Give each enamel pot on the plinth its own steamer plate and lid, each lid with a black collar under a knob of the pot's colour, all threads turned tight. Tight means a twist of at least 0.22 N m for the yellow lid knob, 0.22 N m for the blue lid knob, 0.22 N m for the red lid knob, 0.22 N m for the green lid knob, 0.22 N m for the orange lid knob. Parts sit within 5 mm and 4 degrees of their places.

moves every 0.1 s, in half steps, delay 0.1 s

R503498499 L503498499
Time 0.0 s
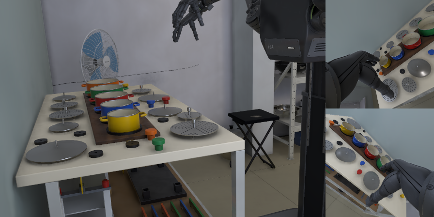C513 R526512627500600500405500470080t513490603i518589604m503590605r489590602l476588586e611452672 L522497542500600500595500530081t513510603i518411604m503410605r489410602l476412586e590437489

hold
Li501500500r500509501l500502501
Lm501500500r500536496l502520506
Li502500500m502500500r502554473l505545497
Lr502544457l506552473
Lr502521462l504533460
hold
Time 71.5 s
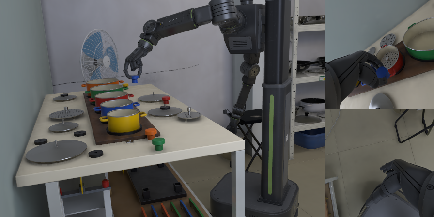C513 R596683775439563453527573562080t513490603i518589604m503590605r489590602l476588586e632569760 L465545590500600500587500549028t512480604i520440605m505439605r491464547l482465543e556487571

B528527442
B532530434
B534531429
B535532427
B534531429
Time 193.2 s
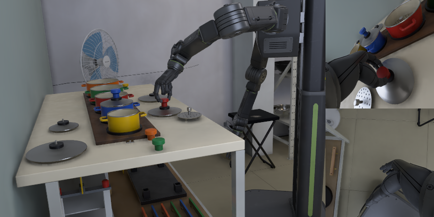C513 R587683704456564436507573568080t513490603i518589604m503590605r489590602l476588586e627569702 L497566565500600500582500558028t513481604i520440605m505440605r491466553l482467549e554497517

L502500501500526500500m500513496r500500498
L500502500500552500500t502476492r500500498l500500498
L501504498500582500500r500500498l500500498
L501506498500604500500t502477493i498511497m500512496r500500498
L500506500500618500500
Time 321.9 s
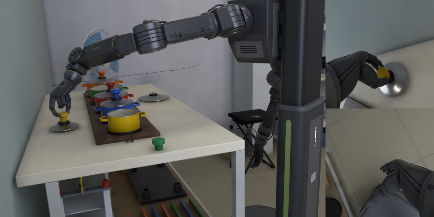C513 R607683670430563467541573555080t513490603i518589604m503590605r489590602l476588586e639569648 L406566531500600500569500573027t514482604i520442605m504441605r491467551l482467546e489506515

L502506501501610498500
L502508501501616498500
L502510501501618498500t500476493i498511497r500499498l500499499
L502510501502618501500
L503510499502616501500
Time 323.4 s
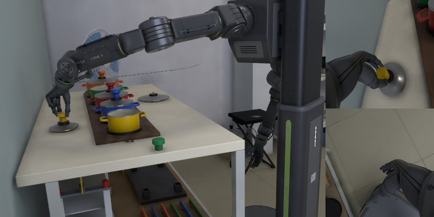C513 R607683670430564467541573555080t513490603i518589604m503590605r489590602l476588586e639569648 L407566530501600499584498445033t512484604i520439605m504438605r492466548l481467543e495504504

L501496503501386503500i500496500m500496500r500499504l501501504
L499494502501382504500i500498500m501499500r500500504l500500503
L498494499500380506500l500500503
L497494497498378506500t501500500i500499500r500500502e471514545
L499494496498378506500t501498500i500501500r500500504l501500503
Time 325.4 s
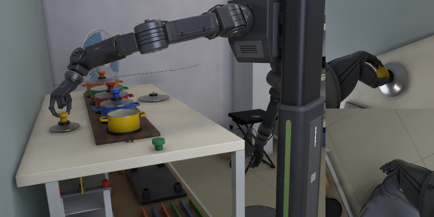C513 R607683670430563467540573555080t513490603i518589604m503590605r489590602l476588586e639569648 L407566531500600500581500559027t514480604i520441605m505440605r492466551l482467546e492504510

L502508501500616500500
L504510501501618498500
L504510501501618498500t501476492r500499498l500499499
L504510501502616501500
L502508501502614501500
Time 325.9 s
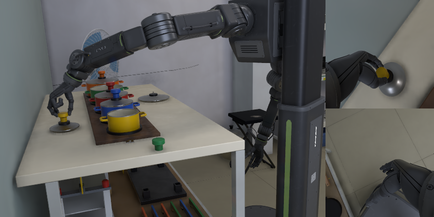C513 R607683670430563467540573555080t513490603i518589604m503590605r489590602l476588586e639569648 L407566531502600499599498488027t513480604i520441605m505439604r492466548l482466544e496501502

L502506501501606503500
L502504501503596503500t502478493i498511497m500512497r499499500l500499499
L501502503503574503500t500489498i499505499m500506499r500499500
L504498501504548501500t499500500i500499500m500499500r500501500l500500501
L502496501502508501500t499500500r500501500l500501501
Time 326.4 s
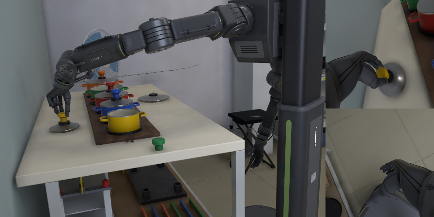C513 R607683670430564467541573555080t513490603i518589604m503590605r489590602l476588586e639569648 L408566531500600500569500427029t513482604i520441605m505439605r492465548l482465543e493505507

L503498499500470500500t500501500i500498500m500498500
L501498496498434499500t500501500i500498500m500498500
L501498496500410500500t500502500i500496500m500497500
L501496498502396501500t500505500i500495500m500494500r500500502l501501502
L501496503501388503500r500499504l501501503
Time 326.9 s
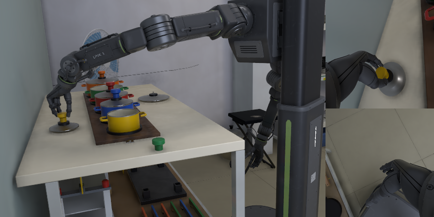C513 R607683670430564467541573555080t513490603i518589604m503590605r489590602l476588586e639569648 L408566530501600499590498456035t512484604i520437605m505435605r492466548l482466544e496502502

L499496502501384503500i500497500m501498500r500500504
L498494499500380506500m501501500
L499492497498378506500r500500502l500500501e472512539
L499492496499378504500r500500502l500500501
L501492498499386504500t500495500i500505500m500504500r500500503l500500503
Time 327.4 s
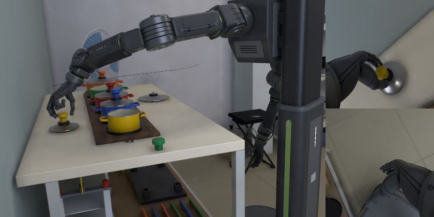C513 R607683670430564467541573555080t513490603i518589604m503590605r489590602l476588586e639569648 L408566530501600501593499537042t512488604i520434605m506433605r492466553l482467547e495502503

L503496499497398501500m500510500
L506496502497424501500i500505500
L506498502498454499500t500496500i500504500m500504500
Lt500501500i500504500m500497500
Lt501495500i500501500m500502500
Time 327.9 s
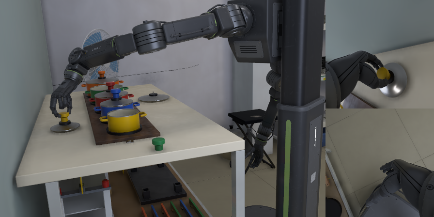C513 R607683670430564467541573555080t513490603i518589604m503590605r489590602l476588586e639569648 L407566530500600500558500581032t512484604i520440605m506440605r492466555l482467550e489506515

Lt502485497i499505499m499508498r500500498l500500498
Lt502482496i499507499m499510498
Li499507498r500500497l501500498
L503498499500504500500t501483496i499509498m500510497l501499498
L503500499500524500500t501482496m500511497r500500498
L503502499500550500500i499509498r500500498l500500498
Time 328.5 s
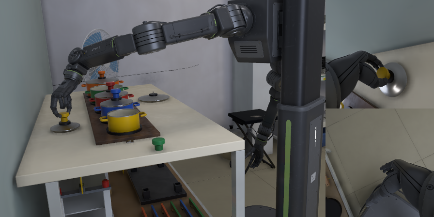C513 R607683670430564467541573555080t513490603i518589604m503590605r489590602l476588586e639569648 L407566530500600500558500581028t513482604i520441605m505440605r492466552l483467547e489506515

L503504499500580500500t501481495r500500498l500500498
L503504499501600498500t501478494i499510498m500511496r500500498
L502506501501612498500t501476492i498511497m500512495r500500498l500500498
L502508501501616498500t501474492m500513495r500500498
L504510501502618501500t501475492l500499498
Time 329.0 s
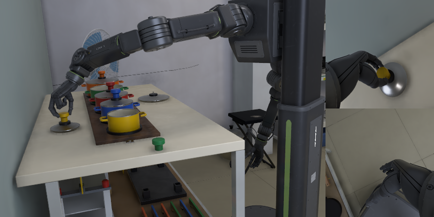C513 R607683670430563467540573555080t513490603i518589604m503590605r489590602l476588586e639569648 L407566530501600500591499541028t513482604i520442605m505441605r492466550l482466545e494503506

L504510501502618501500i499512497r499499499
L504510501502616501500
L500508500501612503500
L500506500501602503500
L502504501503590503500t501480495i498509498m500511497r500499499
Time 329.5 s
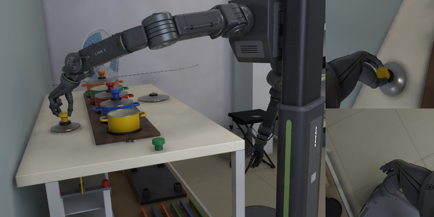C513 R607683670430563467540573555080t513490603i518589604m503590605r489590602l476588586e639569648 L408566530501600499588498453028t512481604i521442605m505441605r491465548l482466543e496502503

L502500501504566501500t500492498i499504499m500504499
L503498499t499500500i500499500m500499500r500501500
L503498499500496500500t500501500r500501501
L501498496500460500500t499501500i500498500m500498500
L501498496498426499500t499501500i500498500m500497500
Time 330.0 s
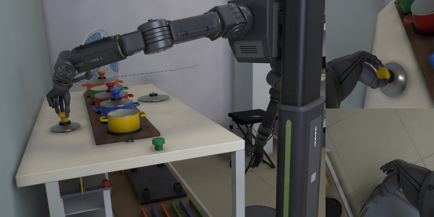C513 R607683670430564467541573555080t513490603i518589604m503590605r489590602l476588586e639569648 L408566530500600500569500427031t513484604i521440605m505439605r491466548l482465543e494505506

L503498499500404500500t500504500i500495500m500495500l500500501
L501496503501392503500t500504500i500494500m500495500r500501502l500500502
L501494504501386503500m500497500r500501505l500501502
L499494502501382504500i499498500l500501505
L498494499498380506500l500501503
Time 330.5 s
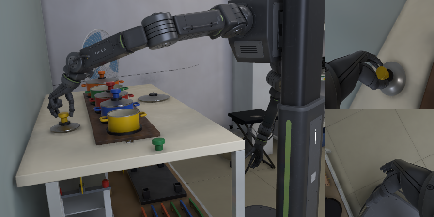C513 R607683670430564467541573555080t513490603i518589604m503590605r489590602l476588586e639569648 L408567530503600500600497491042t512488604i521434605m505434605r492467551l482466545e497501501

L499494497498378506500r500500502l500500503e468514544
L499494496498380506500t500498500i500501500m500501500r500500503l501501503
L501494496497390503500t500495500i500505500m500505500
L504494499497404501500
L506496500498432499500t500495500i500505500m500504500
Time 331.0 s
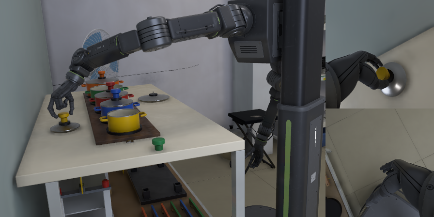C513 R607683670430564467541573555080t513490603i518589604m503590605r489590602l476588586e639569648 L408566530500600501578499562039t512486604i520435605m505435605r492467555l482468550e492504509

Lt500496500i500504500m500504500
L504498499t500496500i500504500m500505500
Lt501498500i500501500m500501500
Lt501488497i499505499m500505498r500499498l500499498
Lt502478494i499509498m500509497r500500497l500500498
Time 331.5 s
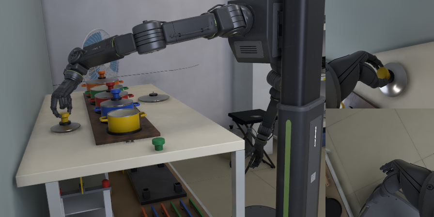C513 R607683670430564467541573555080t513490603i518589604m503590605r489590602l476588586e640569648 L408566530500600500557500582031t512483605i520440605m505439606r492467556l482468550e488506516

Lt503475492i499511497m500511496l501500498
Lt502475492i499513497m499513496r500500498l501500498
L503500499499520502500r500500498
L503502499499544502500r500500498l500500498
L503504499500574500500r500500498l500500498
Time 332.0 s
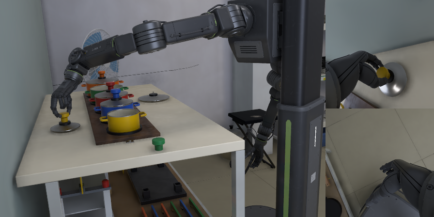C513 R607683670430563467541573555080t513490603i518589604m503590605r489590602l476588586e640569648 L408566530500600500564500576027t513481604i520441605m504440605r492467552l483467547e490505513

L501504498500596500500
L500506500500610500500t502476493r500500498l500500498
L502508501500616500500
L501510503501618498500t501477493i498511497m501511496r500499498l500499498
L501510503501618498500t501478493
